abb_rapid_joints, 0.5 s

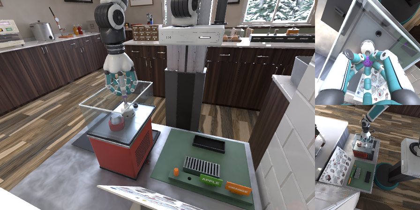R joints 14 34 111 0 35 -86, 538 -122 321, 0 0 -100, 31 95 0, 21, tips 0 -18 143, 18 -6 143, 11 15 144, -11 15 143, -17 -5 144. Torso joints 847. Base. Camera 976 197 576, -79 -32 -53, -35 93 -4
MoveAbsJ [14.4,34.4,111.0,-0.1,34.8,-86.3], vmax, fine, tool0;
g_MoveTo 21.0;
Set_thumb [0.0,-18.1,143.3];
Set_index [17.9,-5.7,143.3];
Set_middle [11.2,15.2,143.8];
Set_ring [-10.6,15.1,143.2];
Set_little [-17.1,-5.4,143.7];
Set_torso [846.8];
Set_base [0.0,0.0,0.0];

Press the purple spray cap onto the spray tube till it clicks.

MoveAbsJ [14.3,33.8,111.7,0.0,34.5,-86.3], vmax, fine, tool0;
g_MoveTo 22.4;
Set_thumb [0.0,-19.3,143.5];
Set_index [18.5,-5.9,142.8];
Set_middle [11.5,15.6,143.4];
Set_ring [-10.8,16.1,143.4];
Set_little [-17.8,-5.8,143.2];
Set_base [-0.1,-0.2,0.0];
